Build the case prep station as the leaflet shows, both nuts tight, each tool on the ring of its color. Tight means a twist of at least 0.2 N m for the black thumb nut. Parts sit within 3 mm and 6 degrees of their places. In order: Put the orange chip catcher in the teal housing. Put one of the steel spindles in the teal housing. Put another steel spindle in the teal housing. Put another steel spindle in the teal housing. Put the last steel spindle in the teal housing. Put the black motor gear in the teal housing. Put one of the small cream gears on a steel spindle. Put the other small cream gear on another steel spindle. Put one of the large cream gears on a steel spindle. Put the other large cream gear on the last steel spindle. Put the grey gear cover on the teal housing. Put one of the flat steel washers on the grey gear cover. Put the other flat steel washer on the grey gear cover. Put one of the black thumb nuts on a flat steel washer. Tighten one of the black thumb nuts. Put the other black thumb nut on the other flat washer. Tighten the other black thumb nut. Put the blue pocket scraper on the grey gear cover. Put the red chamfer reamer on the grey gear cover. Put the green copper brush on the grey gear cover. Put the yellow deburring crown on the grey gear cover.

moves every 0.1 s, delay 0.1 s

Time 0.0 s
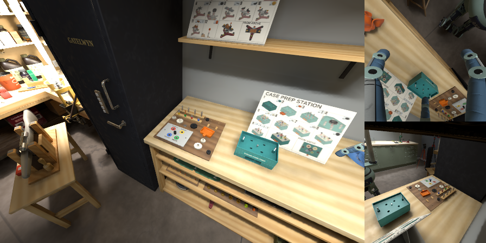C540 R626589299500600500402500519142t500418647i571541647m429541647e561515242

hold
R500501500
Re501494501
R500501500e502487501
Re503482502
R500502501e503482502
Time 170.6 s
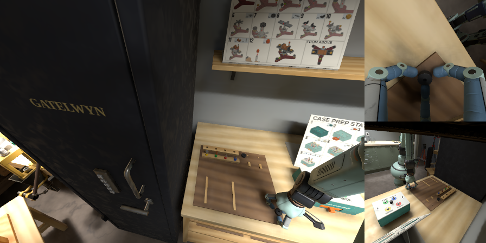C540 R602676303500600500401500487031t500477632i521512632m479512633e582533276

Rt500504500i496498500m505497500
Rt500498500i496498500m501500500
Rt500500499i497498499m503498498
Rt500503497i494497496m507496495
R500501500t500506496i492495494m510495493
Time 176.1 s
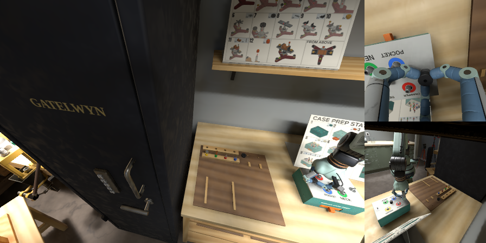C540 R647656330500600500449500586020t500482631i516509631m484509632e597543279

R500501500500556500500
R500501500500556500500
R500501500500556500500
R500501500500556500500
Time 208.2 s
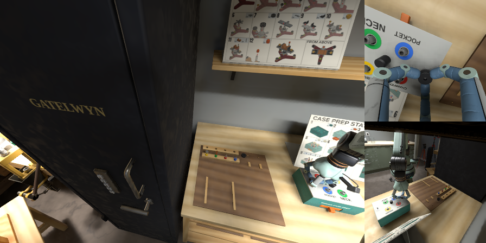C540 R647656330500600500408500540020t500481632i516509632m484509632e597544279

R500499500500553500500
R500499500500554500500t500511494i486492490m515491490
R500499500500555500500t500512493i484491488m516490488
R500499500500555500500t500513491i482490486m518489486
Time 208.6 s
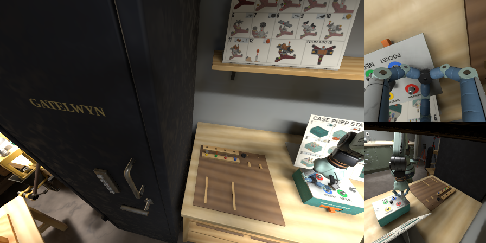C540 R647656330500600500463500593020t500481632i516509632m484509632e597544279

R500500500500555500500
R500499500500555500500
R500499500500555500500
R500499500500554500500
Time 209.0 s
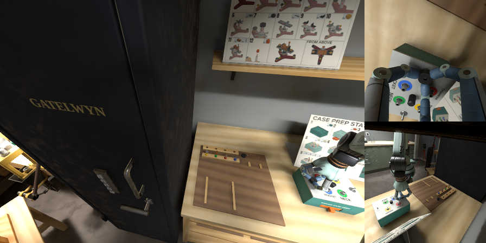C540 R647656330500600500543500590020t500481632i516509632m484509632e597544279

R500499500501554500500
R500499500501555499500
R500499500500555500500
R500499500500554500500
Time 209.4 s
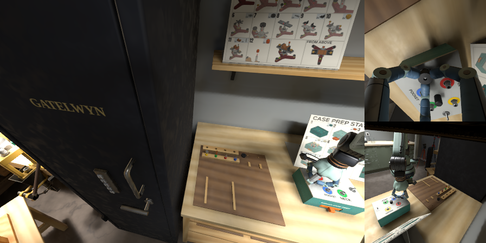C540 R647656330500600500598500521020t500481632i516509632m484509632e597544279

R500499500500554500500
R500499500500555500500t500510494i486493490m513491490
R500499500500555500500t500509495i487493492m512492491
R500499500500555499500
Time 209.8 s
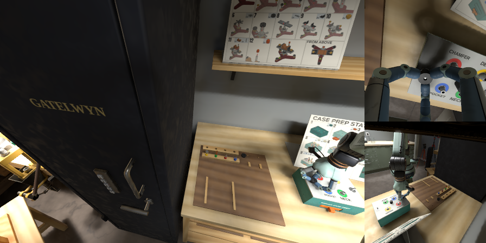C540 R647656330500600500588500452020t500481632i516508632m485509632e597544279

R500500500500555499500t500510494i486493490m513491490
R500500500500555500500t500511492i483494488m514489488
R500500500500555500500t500512492i480495487m515486487
R500500500500555500500t500513492i478497486m514484486
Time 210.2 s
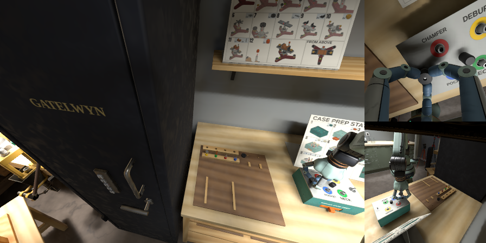C540 R647656330500600500516500401021t500482632i518504632m487513632e597544279

R500500500500556500500m514483486
R500500500500552500500i477499486m513482486
R500500500500532500500
R499500500500512500500i476502485m511478485
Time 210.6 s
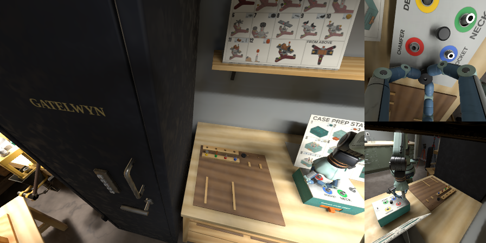C540 R647656330500600500452500412021t500482632i519501632m489516632e597544279

Ri475503486m511476485
hold
Rt500510494i480501489m510481489
Rt500503498i494500497m504494497
Rt500499500i501501500m499501500
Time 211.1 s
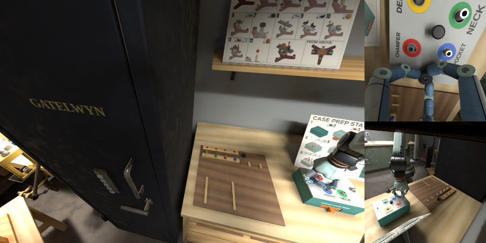C540 R647656330500600499449500414021t500482632i519501632m489516632e597544279

Rt500497500i503502500m497502500
Rt500495500i504503500m494503500
Rt500493501i505507500m491500501
Ri502509501m492497501
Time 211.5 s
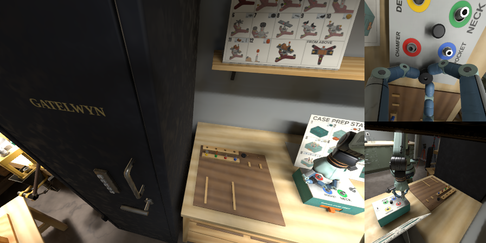C540 R646656330500600499448500414027t500479632i522502632m487517632e597544279

Rt500498501i499508501m495496501
Rm497497500
Rt500501500m499498500
R500498500i499501500
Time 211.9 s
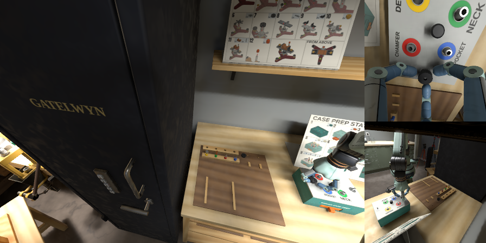C540 R646656330500600500448500414034t500474633i523511633m479514633e597544279

R500491500
R499485501
R492483507
R484486513
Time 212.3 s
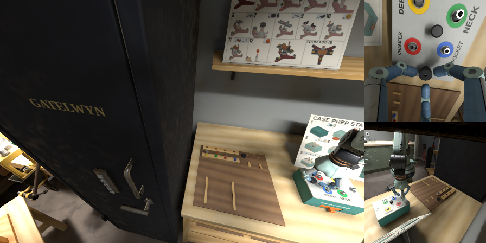C540 R646653330500600500448500414034t500475633i522512633m479513633e596542278

R482492515500496500500
R482498515500490500500
R483501514500481500500
R483501514500473500500
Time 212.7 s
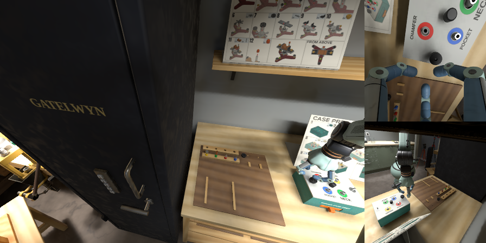C540 R639649336500600500454500411034t500475633i522512633m479513633e591540279

R482502515500468501500
R480503516500465501500
R478504518500465500500
R476504520500465500500
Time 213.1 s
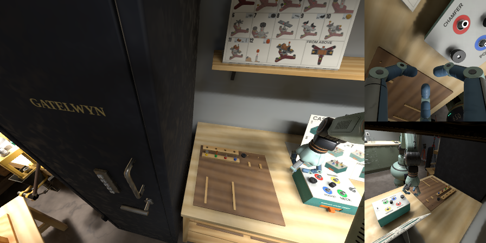C540 R631650342500600500498500400034t500475633i522512633m479513633e588541282

R475505521500466500500
R473506522500466501500
R472507523500465501500
R472508524501465500500
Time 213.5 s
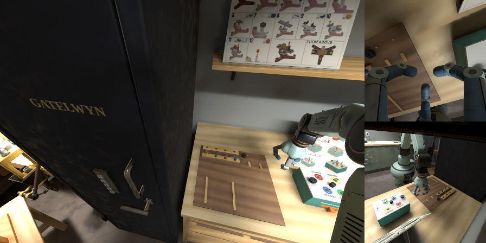C540 R620652351500600499549499413034t500475633i522512633m479513633e583543287

R473507523501465500500
R474507521500466501500
R476507520500466501500
R478507519500466500500
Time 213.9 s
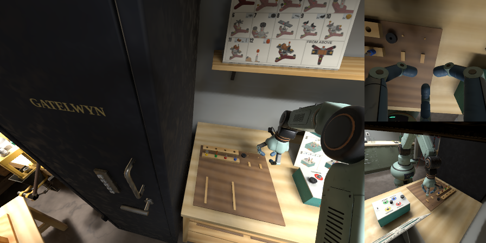C540 R608655361500600500586500449034t500475633i522512633m479513633e579547293

R480507517500465500500
R481507515500466500500
R483507514501471501500
R483509514500478501500
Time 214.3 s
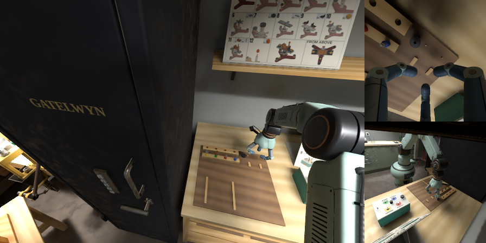C540 R599658368501600499600499499034t500475633i522512633m479513633e575551297

R480512517500488500500
R479517518500496500500
R485519512
R494518505
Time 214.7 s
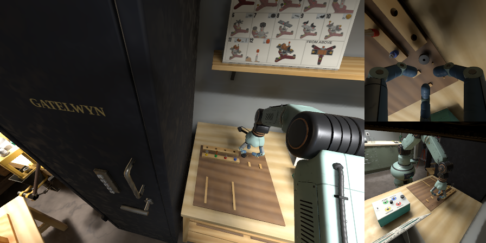C540 R590663375500600499598500520034t500475633i522512633m479513633e571557303

R499510501
R500503500
hold
hold
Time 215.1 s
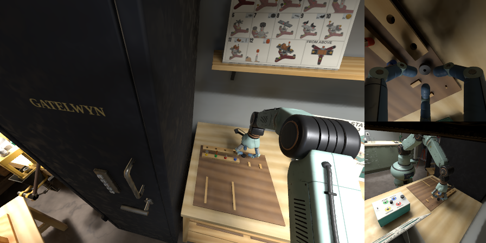C540 R588668376500600499598500519034t500475633i522512633m479513633e571560305

R500508500i499500500m500499500
R500516500
R500519500
R500516500
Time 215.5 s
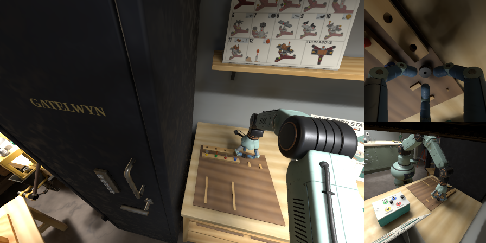C540 R588673376500600499598500519033t500475633i521512633m479512633e571563306

R500510500
hold
hold
hold
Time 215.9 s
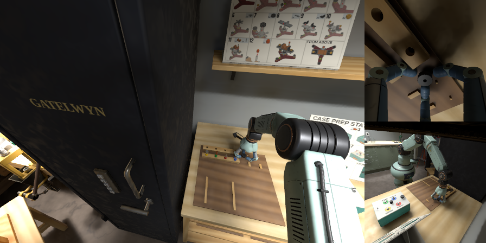C540 R588676376500600499598500519033t500475633i521512633m479512633e571564307

Rt500505500i496497500m504498500
hold
Rt500505500i495497500m504497500
Rt500504500i495498500m504497500
Rt500504500i495498500m504497500
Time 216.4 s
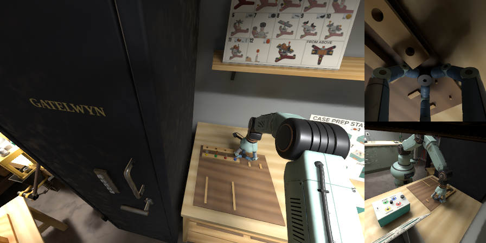C540 R588676376500600500598500519025t500480633i518510633m482510633e571564307

Rt500500499i498499499m502499499
Rt500502497i495497496m506497496
Rt500505495i492495493m509496493
R501497500m509495494
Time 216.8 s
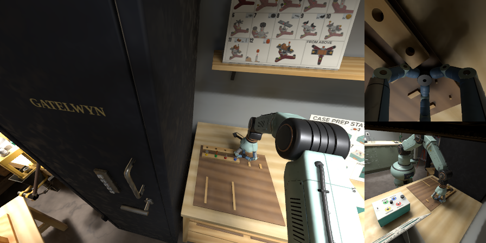C540 R588676376500600500598500519022t500480633i516509633m483509633e571564307

R502490499m508496495
R507484497
R516481494
R522483493500494500500
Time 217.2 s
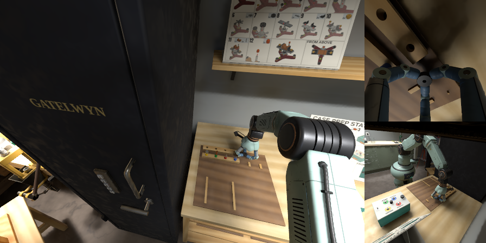C540 R591671375500600500598500519020t500481632i515509632m484509632e573560305

R523488493500484500500
R522491492500475500500
R525491492500470500500
R529491490500466500500
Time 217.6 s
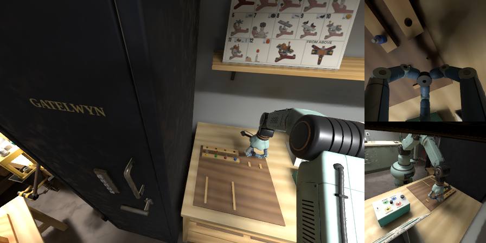C540 R601666372500600500589500545020t500481631i515509632m484509632e578558301

R532492489499465500500
R535491488499465500500
R537491488500466500500
R539491487500465500500
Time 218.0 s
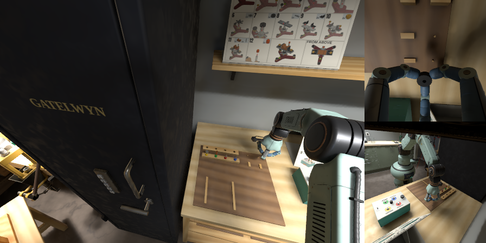C540 R613663368500600500560501580020t500481631i515509632m484509632e583557299

R538491485500465500500
R538491484500465500500
R537491483500466499500
R536492481500466499500
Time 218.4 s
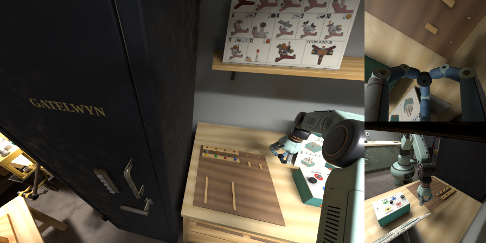C540 R630658362499600500512500599020t500481631i515509632m484509632e590557295

R536491480500465500500
R535491479499465500500
R535491477499464500500
R533491476500465500500
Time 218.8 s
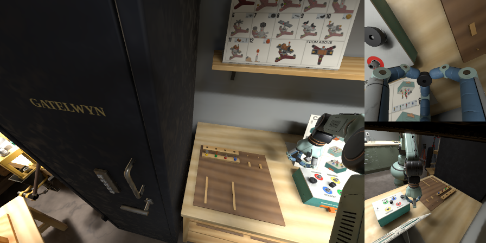C540 R646655354500600500462500592020t500481631i515509632m484509632e598557291

R532492474500465500500
R532491474500465499500t500504498i493495496m508495495
R531491473500465499500
R529492473500465500500
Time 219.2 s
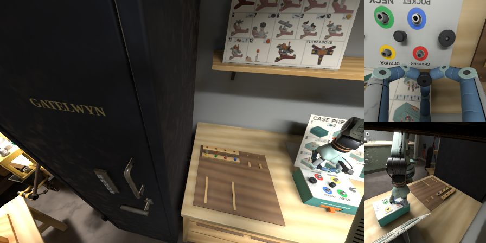C540 R660651343500600500420500561020t500481632i515508632m484509632e604556285

R528493474499465500500
R526494476499465500500
R523495478500466500500
R519497481500467500500
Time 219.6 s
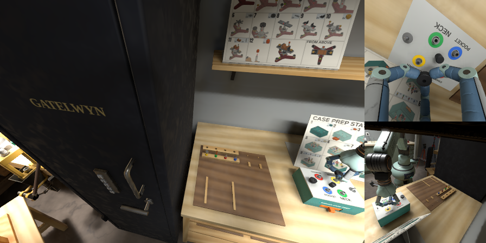C540 R673648332500600500401500513020t500480632i516508632m484509632e610556279

R516498485500471500500
R516501486500479499500
R518505483500490499500
R517510484
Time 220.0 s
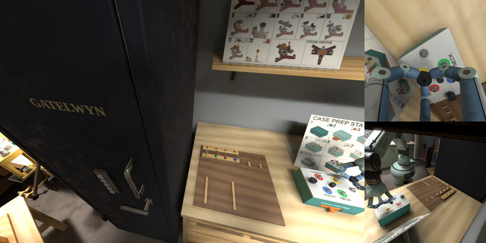C540 R682647324500600500405500470020t500480632i516508632m484509632e615558275

R510515491
R503513497500500500500
hold
hold
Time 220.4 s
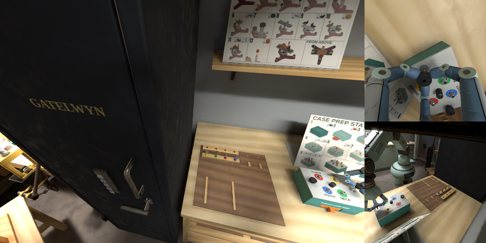C540 R685652320500600500405500469020t500480632i516508632m484509632e617561275

R500500500
hold
hold
R500501501
hold
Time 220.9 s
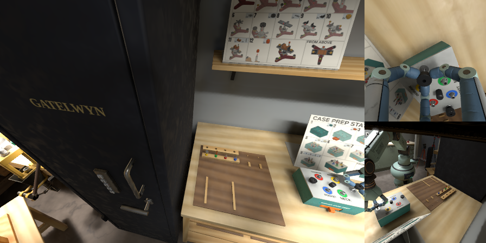C540 R685652320500600500405500469020t500480632i516508632m484509632e617561275

R500502500
R500503500
R500504500
R500504500
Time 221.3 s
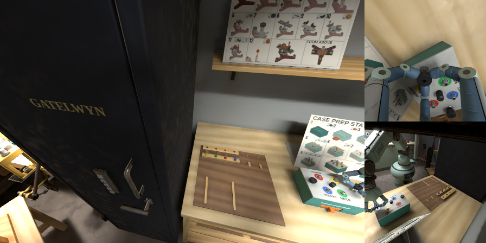C540 R685654321500600500405500469020t500480632i516508632m484509632e617561275

R500503500m507495495
R500502500
hold
hold
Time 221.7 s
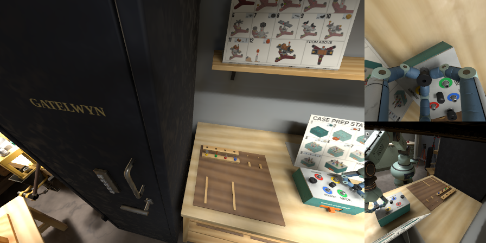C540 R685655321500600500405500469020t500480632i516508632m484508631e617562275

hold
R500503500
R500507500
R500506500
hold
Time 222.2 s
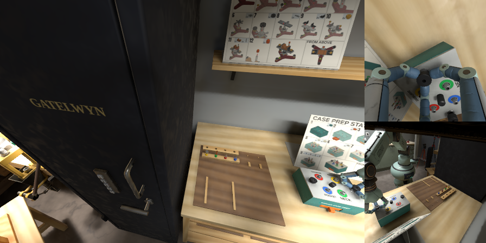C540 R685657321500600500405500469020t500480632i516508632m484508631e618562275

hold
R499501500500523500500
R499501500500546500500
R499501500500555500500
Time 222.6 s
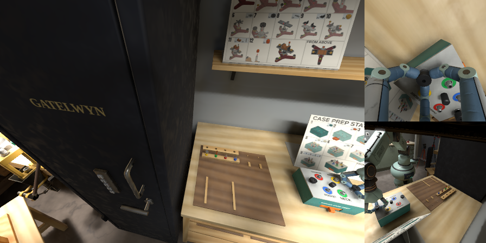C540 R685657321500600500400500492020t500480632i516507632m484508631e618562275

R500501501500554500500
R500501501500555500500
R500501500500555500500
R500501500500555500500
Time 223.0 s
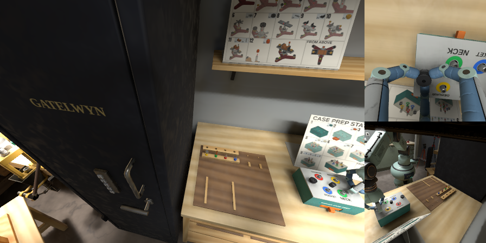C540 R685657321500600500426501567020t500480632i516507632m484508631e618563276

R500501500501556500500
R500501500501555500500
R500501500500555500500
R500501500500555500500
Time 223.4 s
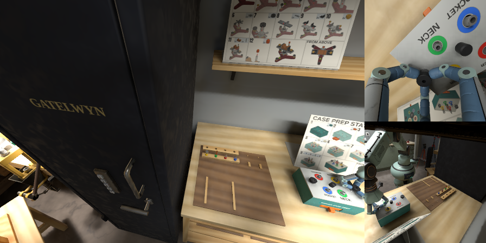C540 R685657321500600500499500600020t500480632i515507632m484508631e618563276

R500501500500556500500t500505498i493495496m507494496
R500501499500556500500
R500501499500555500500
R500501499501555500500
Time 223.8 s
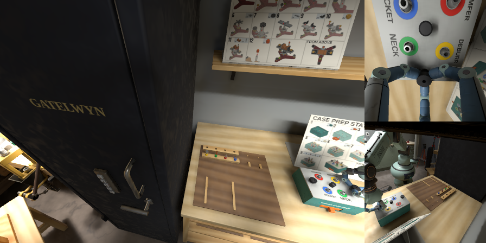C540 R686657321500600500573500568020t500481632i516507632m484508632e618564276

R500501499501555500500
R500501499500555500500
R500501499500555500500
R499501499500555500500
